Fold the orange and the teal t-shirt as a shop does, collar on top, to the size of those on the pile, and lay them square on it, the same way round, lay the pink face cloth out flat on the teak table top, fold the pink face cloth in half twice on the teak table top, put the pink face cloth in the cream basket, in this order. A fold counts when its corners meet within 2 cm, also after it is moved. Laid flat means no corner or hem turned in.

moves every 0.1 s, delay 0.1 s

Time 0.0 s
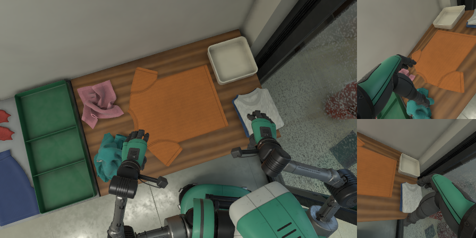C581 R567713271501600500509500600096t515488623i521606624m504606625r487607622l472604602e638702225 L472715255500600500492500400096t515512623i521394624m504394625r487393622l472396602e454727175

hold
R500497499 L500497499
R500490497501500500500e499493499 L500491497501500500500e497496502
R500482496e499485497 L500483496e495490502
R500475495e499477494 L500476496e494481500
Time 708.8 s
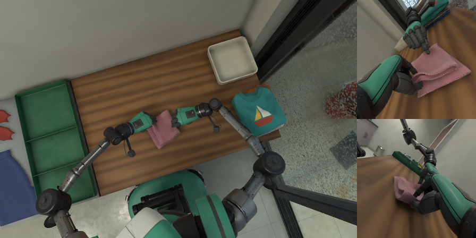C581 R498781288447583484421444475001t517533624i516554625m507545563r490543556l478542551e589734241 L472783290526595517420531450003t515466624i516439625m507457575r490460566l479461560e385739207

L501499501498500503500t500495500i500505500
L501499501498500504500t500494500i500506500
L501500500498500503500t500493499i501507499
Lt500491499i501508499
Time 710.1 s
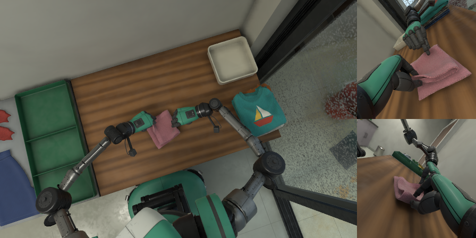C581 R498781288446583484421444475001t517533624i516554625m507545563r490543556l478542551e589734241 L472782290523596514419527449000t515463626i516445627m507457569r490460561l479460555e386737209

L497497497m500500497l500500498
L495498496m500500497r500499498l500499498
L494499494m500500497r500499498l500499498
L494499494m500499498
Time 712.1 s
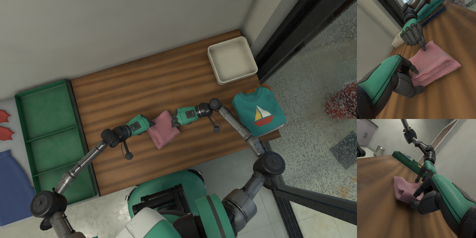C581 R498781288447583484421444475001t517533624i516554625m507545563r490543556l478542551e589734241 L467783286519597512418522448030t515484625i515421626m507456572r490460563l478461557e382736206

L498499498498500504500i500497500r500500502
L498499498498500504500i500502500m500500501
L498500498498500503500t500499500l500500501
L498500498498500502500t500499500
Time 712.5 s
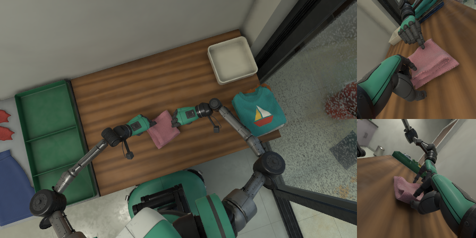C581 R498781288447583484421444475001t517533624i516554625m507545563r490543556l478542551e589734241 L466783286514599509417516447041t515492625i515415625m506457574r490460566l478460558e383734208

L497500498499500502500
L497499498499500502500
L497499498499500502500
L498499498498500502500
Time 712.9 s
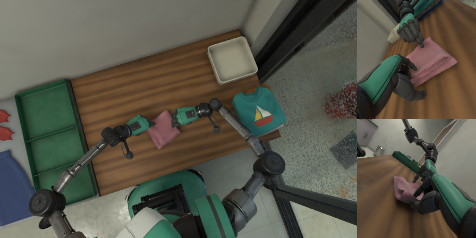C581 R498781288447583484421444475001t517533624i516554625m507545563r490543556l478542551e589734241 L465783285511599507416513447040t515491625i515415625m506457574r490460566l478461559e382733208

L498499498498500503500
L498499498
L498499498499500502500
L497500498499500502500
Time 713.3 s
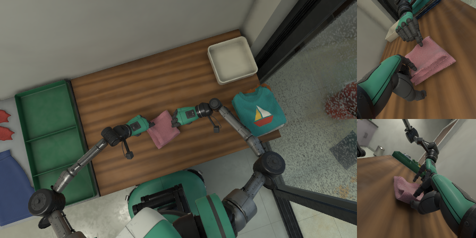C581 R498781288446583484421444475001t517533624i516554625m507545563r490543556l478542551e589734241 L464783284508600505416509447040t515491625i515415625m506457574r490460566l478461559e382732208

L497499498499500502500
L497499498499500502500
hold
L500500499499501501500
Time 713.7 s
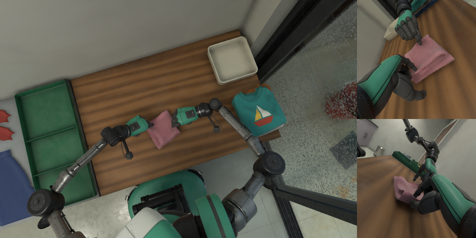C581 R498781288446583484421444475001t517533624i516554625m507545563r490543556l478542551e589734241 L463783283505600504416506446040t515491625i515415625m506457574r490460566l478461559e382731208

hold
hold
hold
L500496500i500500501
L500493500
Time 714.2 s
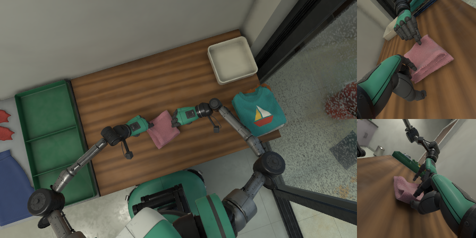C581 R498781288446583484421444475001t517533624i516554625m507545563r490543556l478542551e589734241 L463783283505600503415505447040t515491625i515415625m506457574r490460566l478461559e382731209

L500490500
L500489500i500501500
L500489500
L500491500
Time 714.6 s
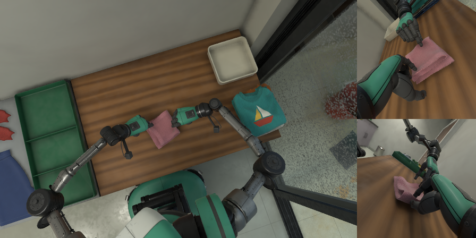C581 R498781288446583484421444475001t517533624i516554625m507545563r490543556l478542551e589734241 L463780283505600503415505447040t515491625i515415626m506457574r490460566l478461559e382730209

hold
L500498500
hold
hold
R500500500500500499500 L502499500500499498500t500496500i500503500
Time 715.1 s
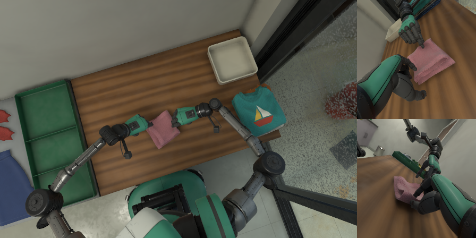C581 R498781288447583484421444475001t517533624i516554625m507545563r490543556l478542551e589734241 L463778283505600503415505447040t515491625i515416626m506457574r490460566l478461559e382729209

R500499500500500498500 L503498501499499496500t500490500i500509500
R499499500501500497500 L505497501499499494500t500489500i500510500
R499499500502500496500 L506496501499500493500t500490500i500511500
R500500499502500495500 L508497500498500492500t500491500i500512500
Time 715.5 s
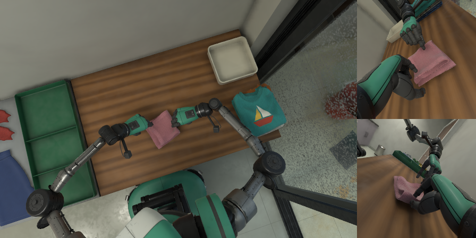C581 R498781289448584484420446475001t517533624i516554625m507545563r490543556l478542551e589734241 L464777284509600502416509446028t515483625i515423626m506457574r490460566l478461559e382730209

R500499499501500495500 L509497500498499491500t500491500i500513500
R499499499501500495500 L510498500498499491500t500490500i500508500
R499499500502500494500 L510497500498499490500t500498499i500506498
R499499500502500494500 L511499500498499490500t501493498i502509497m500500498r500500499l501500499
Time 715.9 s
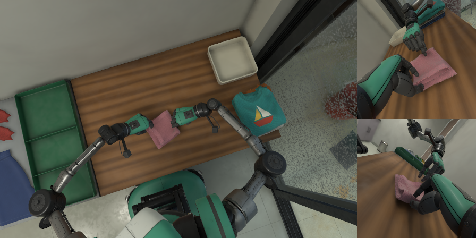C581 R498781288454588486416452474001t517533624i516553625m507545563r490543556l478542551e589732241 L468776284521598500418517445010t515472625i515437626m506457574r490460566l478461559e383733208

R500499500503500493500 L511499500498499491500t500497500i500501500m499500500r500500501l501500501e502506499
R499499499503500493500 L512500499499499495500t500497500i500502500r500499500l501500500
R499499499502500493500 L513500498t501494498i501506498m500500498r500499498l500500498
R499500500502500493500 L514501497t500500501i500498500m500500501r500500499l500501500
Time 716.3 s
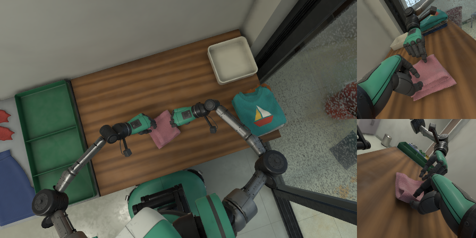C581 R498781288463592489412461472001t517533624i516553625m507545563r490543556l478542551e590730242 L473775284532595497421525444003t515467624i516441625m506457574r490460566l479461559e384735208

R499499500502500493500 L514502496t499501501r500501501
R499499500502500494500 L512503496t499503501i499494502l500500502
R499499499502500494500 L511503496500500499500r500500501
R499500499502500495500 L509502497
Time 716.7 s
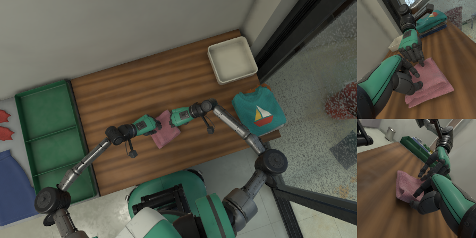C581 R498781289471595491409470472001t517532625i516553625m507545563r490543556l478542551e589729243 L478776282532595498421525443003t515467624i516440625m506457575r490460566l479461559e386736210

R500500499501500496500 L508502498
R500499500
hold
hold
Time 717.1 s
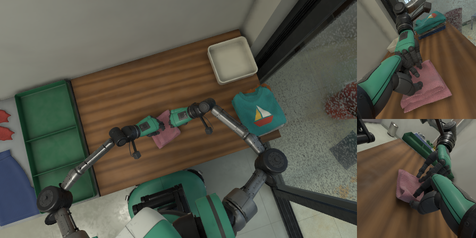C581 R498781288476597493407475471001t517532625i516553625m507545563r490543556l478542551e589729244 L482777281533594498422526443004t515467624i516439625m506457575r490460566l479461560e387737210

L500500499
hold
L500502500
L501504500
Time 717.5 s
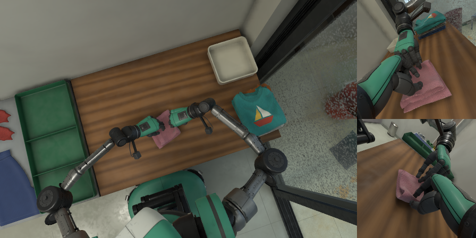C581 R498781288476597493407475471001t517532625i516553625m507545563r490543556l478542551e589729244 L482777281533594498422526443004t515467624i516439625m506457575r490460566l479461560e387737210

L502506500
L502508500
L502509500
L502508500
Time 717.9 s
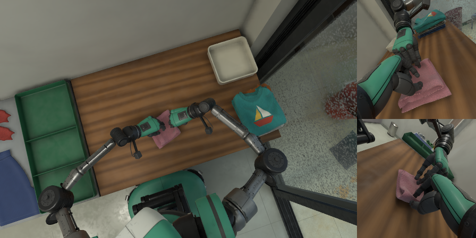C581 R498781288476597493407475471001t517532625i516553625m507545563r490543556l478542551e589729244 L482780282533594497422526443004t515467624i516439625m506457575r490460566l479461560e388738210

L501505500
hold
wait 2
L499499499
L498499498
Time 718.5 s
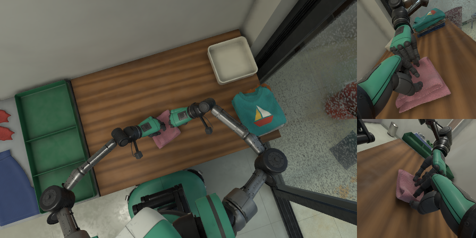C581 R498781288476597493407475471001t517532625i516553625m507545563r490543556l478542551e589729244 L482782281533594498422526443004t515467624i516439625m506457575r490460566l479461560e388739210

L497500498
L497500497
L496500497
L495500497
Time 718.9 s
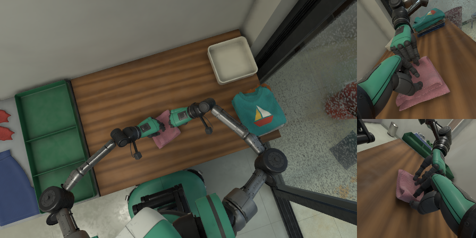C581 R498781288476597493407475471001t517532625i516553625m507545563r490543556l478542551e589729244 L481782281533594498422526443004t515467624i516439625m506457575r490460566l479461560e387739209

L494500497
L495500496t500500501
L495500497
L496500497
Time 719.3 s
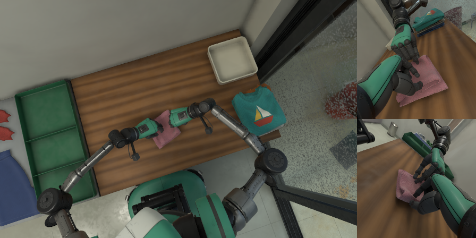C581 R498781288476597493407475471001t517532625i516553625m507545563r490543556l478542551e589729244 L479782280533594498422526443004t515467624i516439625m506457575r490460566l479461560e386739208

L496499498
L497499498t500501500
hold
L500500499
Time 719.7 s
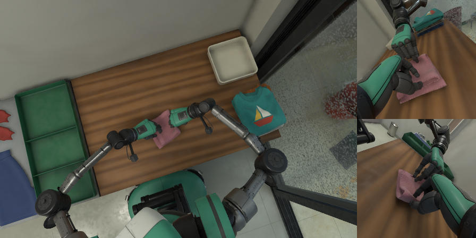C581 R498781288476597493407475471001t517532625i516553625m507545563r490543556l478542551e589729244 L478782279533594498422526443004t515467625i516439625m506457575r490460566l479461560e385739206

hold
hold
R501500500t499512496i502489496m500500501r500500501 L500496500
R502499501t499500499i500504500m500498503r500498503l500500502 L500493500
R503499501t498486500i498521501m500500506r500499505l501497505e502494500 L499492500
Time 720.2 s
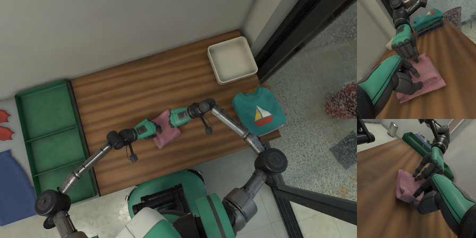C581 R498781288476597493407475471002t517532625i517553625m507545564r490543556l478542551e589729244 L478781278533594498422526443005t515468625i516439625m506457575r490460566l479461560e384739206

R504499501t498482500i498527500m500499506r500498505l501496506e502495500 L499493500
R503499501t499482500i499524499r500499504l501498506 L499492499
R503499500t500491500i500511499m500500502r500500502 L499493499
R503498501t500497500i500502500m500500505r500500502 L498493499
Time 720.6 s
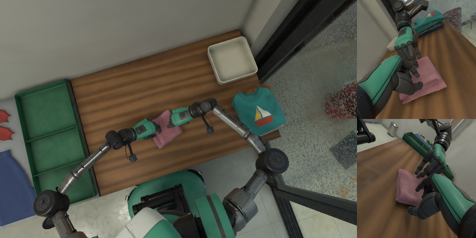C581 R499781289476597493407475471033t515514625i515580625m507543570r490541562l479539558e589727244 L477778278533594498422526443005t515468625i516439625m506457575r490460566l479461560e384738207

R503498501r500500502 L498494499500500501500
R503498501t500501500r500500502 L497495499501500502500e497492502
Rr500500502 L497495500501501503500
R503498501 L495495500501501504500
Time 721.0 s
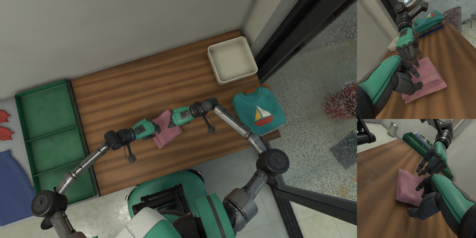C581 R501781289476597493407475471034t515513625i515580625m507543575r490541565l479539559e590727244 L476776278531595498421525444005t515468625i516439625m506457575r490460566l479461560e383736207

R503498501 L494495499502501505500
R503497501 L491496498502500505500
R502497500 L490496498502500505500
R502497500 L488497499501501505500
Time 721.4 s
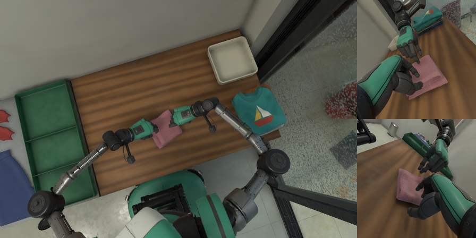C581 R502780290477597493407475471034t515513625i515580625m507543575r490541566l479539559e590727243 L473775278525597500419521445005t515468625i516439625m506457575r490460566l479461560e381733207

R503497500 L488497499501501504500
R503497501 L487497500501501504500
R502497501 L487497500502501504500
L491499500501500503500
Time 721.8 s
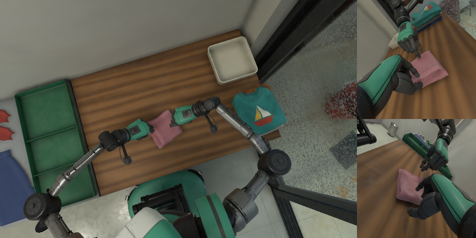C581 R503779290476597493407475471034t515513625i515580625m507543575r490541566l479539559e591726243 L468773278519598502418517446005t515468625i516439625m506457575r490460566l479461560e379731206

L496500499
hold
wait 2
R501499498503499500500 L504500501501500501500t500505500i499495500
R502499497506498500500 L507500502t500510500i499489500
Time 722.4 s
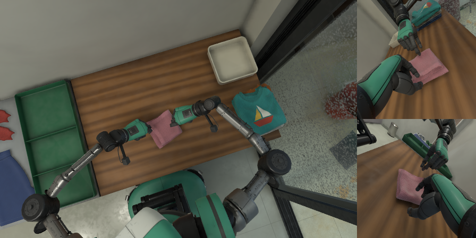C581 R503778290477597493407475471034t515513625i515580625m507543575r490541566l479539559e591726243 L466773278517598503417516446005t515468625i516439625m506457575r490460566l479461560e378730205

R504498495509497500500 L510500503501500501500t500513500i499486500
R505498494511497500500 L512501504502499501500
R505498491513496501500 L512503504
R505498489513496501500 L512504504502499501500
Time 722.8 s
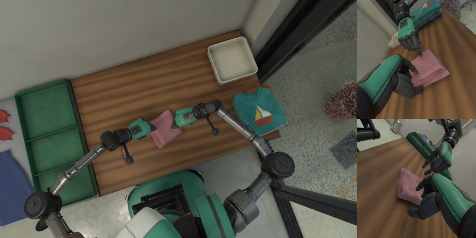C581 R504778289477597503408479466034t515513625i515580625m507543575r490541566l479539559e594724240 L470774279516599504417515446023t515480625i515426626m506457575r490460566l479461560e380730207

R505498488514496501500 L510505503502498502500
R505499487515496500500 L509506502503498502500
R506500485516496500500 L507507502
R506500484516496500500 L505508501501500501500
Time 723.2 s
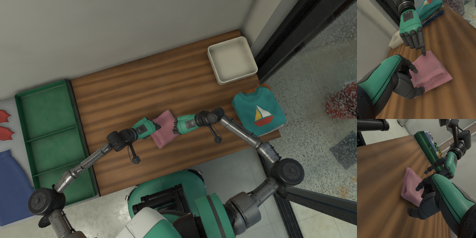C581 R506777285475595520411486457034t515513625i515580625m507543575r490541566l479539559e599718234 L474776281513599508418515444026t515481625i515425626m506457575r490460566l479461560e383731210

R505500484515497500500 L503509501
R504501484514498499500 L502510500
R504501485513498499500 L501510500e501501500
R504500488510499500500 L501508500
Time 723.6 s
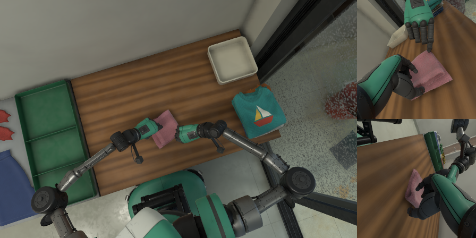C581 R508778279475588539412497452034t515513625i515580625m507543575r490541566l479539559e604711227 L475780281512599508418515445026t515481625i515425626m506457575r490460566l479461560e385733210

R502500492506499500500 L500504500
L500502500
hold
hold
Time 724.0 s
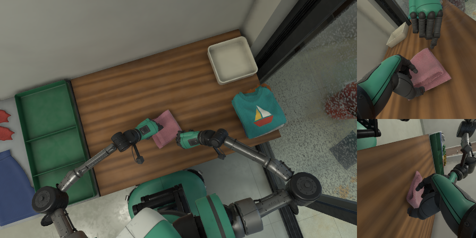C581 R509778276475584548413502451034t515513625i515580625m507543575r490541566l479539559e606707223 L476782281512599508418515445026t515481625i515425626m506457575r490460566l479461560e385733210

R500499500
L500500500
L500502500
L500504500
L500504499
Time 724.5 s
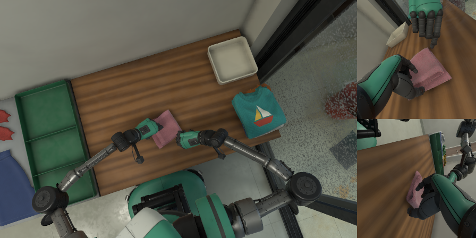C581 R509777276475584548413502451034t515513625i515580625m507543575r490541566l479539559e606707223 L476782281512599508418515445026t515481625i515425626m506457575r490460566l479461560e385733210

L500503499
hold
hold
hold
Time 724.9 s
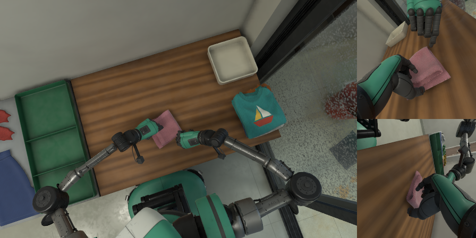C581 R509777276475584548413502451034t515513625i515580625m507543575r490541566l479539559e606707223 L476784281512599508418515445026t515481625i515425626m506457575r490460566l479461560e385734210

L501500501501499499500t500492500i500505500
L502500501501499498500
L503500501501500498500t500493500i500506500
L502499502501500498500t500494500i500506500
L503499502502500497500t500494500i500506500
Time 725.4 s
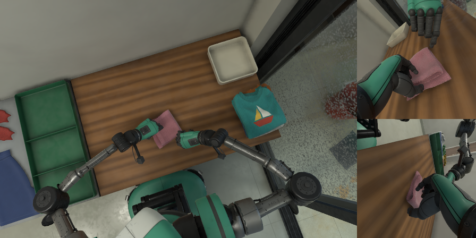C581 R509777276475584548413502451034t515513625i515580625m507543575r490541566l479539559e606707223 L476784282514599510419517444017t515474625i515429626m506457575r490460566l479461560e385734210

L502500502502500497500t500494500i500506500
L502500501503500497500t500494500i500506500
L502500501503500496500t500494500i500506500
L502500501503500495500t500494500i500507500
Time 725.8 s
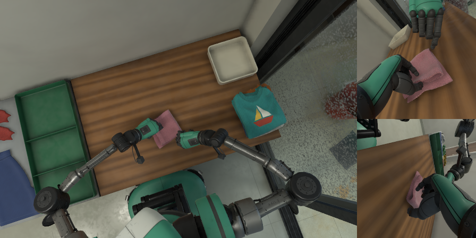C581 R509777276475584547413502451034t515513625i515580625m507543575r490541566l479539559e606707223 L477784283518598512419522445007t515468625i515436626m506457575r490460566l479461560e385736209

L502500501504500494500t500494499i501507499
L502500501505500493500t500493499i501507499
L502500501505500493500t500493499i501507499
Li501506500
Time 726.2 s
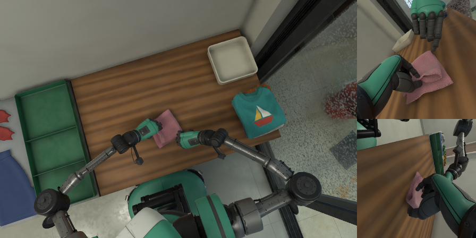C581 R509778276475584547413502451034t515513625i515580625m507543575r490541566l479539559e606707223 L478784283526595517421531447000t515462625i516442626m506457575r490460566l479461560e384738207

L500500500501500498500i501507499
Lt500491497i501509497m500500499r500500499l500500499
Lt501485495i502514495m500500497r500500497l500500497
L500500500t501480493i503519493l501500497
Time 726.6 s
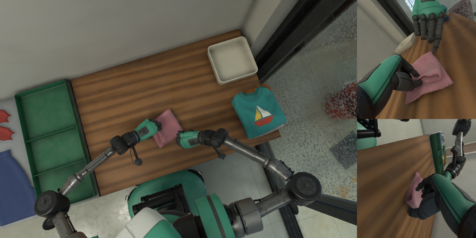C581 R509777276475584548413502451034t515513625i515580625m507543575r490541566l479539559e606707223 L479784283530593520423536447000t515461625i516443627m506457575r490460566l478461560e384739205

Lm500500497r500500497
Lm501500497r500500497l501499498
Lm501500497r500500497l501499498
Lm500500497r500500497l500500498
L500498500m500500497r500500497l500500498
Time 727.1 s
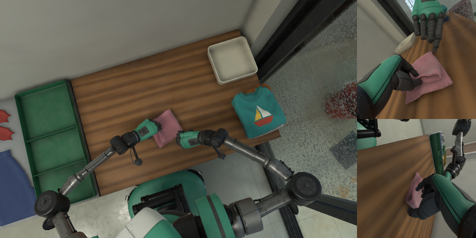C581 R509777276475584548413502451034t515513625i515580625m507543575r490541566l479539559e606707223 L479784283530593520423536447000t515460625i516443627m507457570r490460562l479460555e384739205

L500496500m500500497l500500498
L499493500m500500497r500499497l500499498
L499490499m500500497l500499498
L499488499
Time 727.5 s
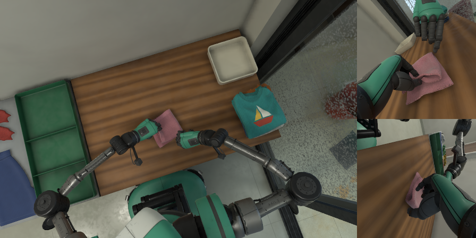C581 R509778276475584547413502451034t515513625i515580625m507543575r490541566l479539559e606707223 L479782283529593520423536447000t515460625i516443627m507456566r491460558l479460553e383739205

L500487499m500499498r499499499l500499499
L500487499l500499499
L499488499m500499499r499499499
L499489500r500498499
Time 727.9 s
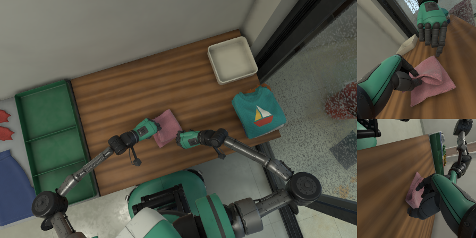C581 R509777276475584548413502451034t515513625i515580625m507543575r490541566l479539559e606707223 L479777283530593520423536447000t515460625i516443627m507456563r490459557l478458551e383737205

L499491500
L500493500
hold
hold
